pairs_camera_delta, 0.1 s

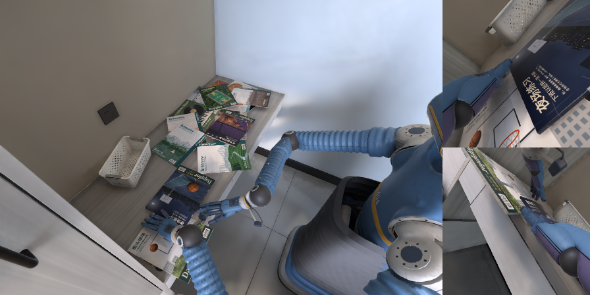R 17 331 962, -21 65 73, -98 -13 -16, 32, tips 62 120 84, 27 161 111, 4 174 113, -18 165 110. L -220 375 900, -16 59 79, 87 47 -17, 25, tips 62 -120 84, 27 -156 117, 4 -165 126, -18 -162 114. Camera 1643, -1 -67 -74

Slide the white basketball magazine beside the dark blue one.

R: position x=+0 y=+0 z=+1 rotation rx=-0.2 ry=+0.6 rz=-0.4 grip=-1 thumb thumb_x=+0 thumb_y=+0 thumb_z=+0 index index_x=+0 index_y=+0 index_z=+0 middle middle_x=-1 middle_y=-2 middle_z=+3 ring ring_x=+0 ring_y=-5 ring_z=+6 | L: position x=+28 y=-8 z=-36 rotation rx=+3.0 ry=-2.9 rz=+4.3 grip=+2 thumb thumb_x=+0 thumb_y=+0 thumb_z=+0 index index_x=+0 index_y=-3 index_z=-3 middle middle_x=+0 middle_y=-3 middle_z=-4 ring ring_x=+0 ring_y=-1 ring_z=-2
